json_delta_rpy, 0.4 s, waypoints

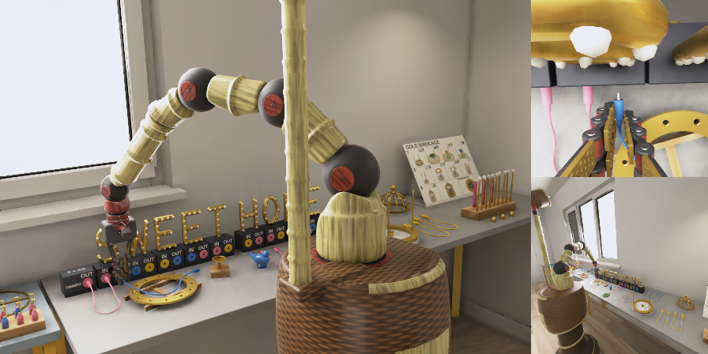R 650 359 46, 5 0 -100, 0 -100 0, 10. Base. Camera -812 771 671, 82 -52 -22, -54 -84 -3

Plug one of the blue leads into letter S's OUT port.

{"arm": {"position": {"x": 11.2, "y": -5.2, "z": 0.9}, "grip": 0.00}, "base": {"forward": -0.1, "left": 0.1, "turn_left": 0.0}}
